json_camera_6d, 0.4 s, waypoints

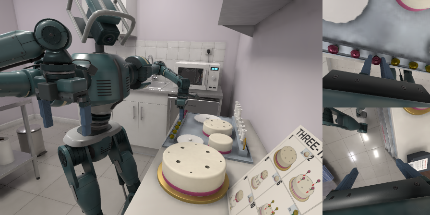R -235 46 439, -4 95 30, 94 13 -30, 110. L 126 59 1097, -3 95 30, -30 28 -91, 24. Base. Camera 438, 4 -95 -30
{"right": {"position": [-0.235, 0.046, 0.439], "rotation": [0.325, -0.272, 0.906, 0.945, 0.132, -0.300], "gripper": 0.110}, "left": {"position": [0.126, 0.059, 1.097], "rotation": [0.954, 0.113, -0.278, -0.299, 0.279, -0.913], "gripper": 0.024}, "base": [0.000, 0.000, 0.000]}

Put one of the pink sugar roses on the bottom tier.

{"right": {"position": [-0.235, 0.046, 0.439], "rotation": [0.325, -0.272, 0.906, 0.945, 0.132, -0.300], "gripper": 0.110}, "left": {"position": [0.126, 0.041, 1.024], "rotation": [0.954, 0.115, -0.278, -0.300, 0.279, -0.912], "gripper": 0.018}, "base": [0.000, 0.000, 0.000]}
